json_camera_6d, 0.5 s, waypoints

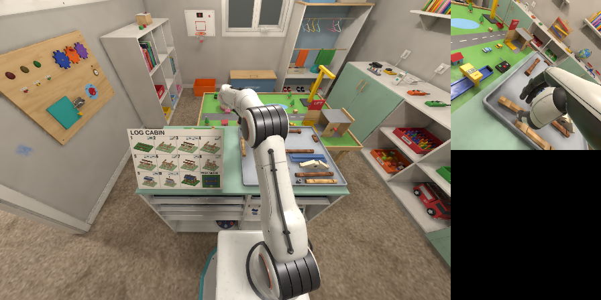R 140 -126 950, 0 67 74, 99 -12 11, 29, tips 21 41 177, 34 92 178, 9 92 178, -14 57 94, -31 56 85. Base. Head 0 48. Camera 692, 0 -67 -74
{"arm": {"position": [0.140, -0.126, 0.950], "rotation": [-0.161, -0.733, 0.661, 0.987, -0.121, 0.107], "gripper": 0.029, "thumb": [0.021, 0.041, 0.177], "index": [0.034, 0.092, 0.178], "middle": [0.009, 0.092, 0.178], "ring": [-0.014, 0.057, 0.094], "little": [-0.031, 0.056, 0.085]}, "base": [0.000, 0.000, 0.000], "head": [0.001, 0.837]}

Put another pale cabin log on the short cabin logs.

{"arm": {"position": [0.140, -0.100, 0.979], "rotation": [-0.162, -0.732, 0.662, 0.987, -0.121, 0.108], "gripper": 0.029, "thumb": [0.021, 0.041, 0.177], "index": [0.034, 0.092, 0.178], "middle": [0.009, 0.092, 0.178], "ring": [-0.014, 0.057, 0.094], "little": [-0.030, 0.056, 0.085]}, "base": [0.000, 0.000, 0.000], "head": [-0.001, 0.836]}
